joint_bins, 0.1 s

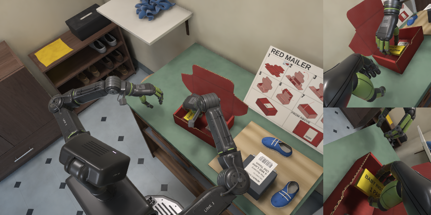R joints 84 7 -66 73 88 -72 -39, 520 110 73, 23 4 -97, -13 99 1, 45, tips 15 18 124, 21 78 125, 4 79 125, -13 73 122, -27 75 109. L joints 68 86 -49 128 92 -55 21, 416 258 117, 16 -24 -96, -88 41 -25, 32, tips 15 -23 125, 21 -70 125, 4 -70 125, -12 -71 121, -27 -73 109. Torso joints 237. Base. Camera 82 -394 1025, 30 54 -79, 74 -66 -17

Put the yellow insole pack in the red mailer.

123 129 126 129 125 132 126 80 128 128 128 128 128 128 128 128 128 128 128 128 128 128 128 128 128 128 128 128 128 128 85 128 128 128 128 128 128 128 128 128 128 128 128 128 128 128 128 128 128 128
